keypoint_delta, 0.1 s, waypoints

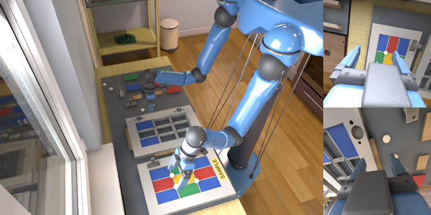R -84 1074 1042, -2 100 -5, -22 5 97, 70. L 43 934 501, -32 92 -23, -29 14 95, 94. Base. Camera 1152, -1 72 69, 100 1 0

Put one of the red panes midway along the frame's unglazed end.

R501495591493502503496499504 L500500501500501499500501499 B499500500
